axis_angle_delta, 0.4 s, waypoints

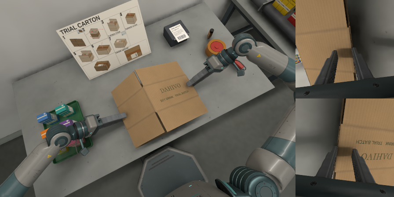R 511 -315 131, 2 67 -74, 2 74 67, 36. L 523 62 132, -3 -82 -57, 3 57 -82, 36. Base. Camera 349 -12 807, 28 -11 -95, -47 -88 -4

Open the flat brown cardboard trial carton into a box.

right position: 0.4 0.3 3.1; rotation: 0.31 0.95 0.00 6.5; gripper: 3.6
left position: 0.3 -0.4 3.2; rotation: -0.55 0.83 0.00 7.3; gripper: 3.6
base: 0.0 0.0 0.0
